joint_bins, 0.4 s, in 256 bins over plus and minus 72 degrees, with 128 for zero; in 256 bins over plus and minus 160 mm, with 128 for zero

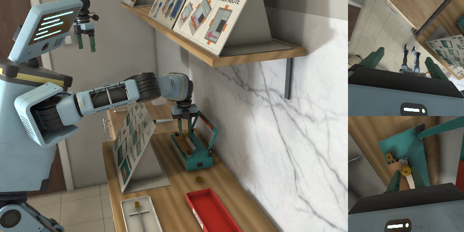R joints 125 30 -124 62 -66 71 147, 629 -295 99, 0 1 -100, 85 -53 -1, 31. L joints 148 34 -85 86 -60 115 -120, 451 192 456, 0 0 -100, 0 -100 0, 110. Torso joints 437. Base. Camera -401 -1426 799, 60 70 -38, 74 -67 -5

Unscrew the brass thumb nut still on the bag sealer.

128 127 125 129 129 125 151 1 128 128 128 128 128 128 128 255 128 128 128 128
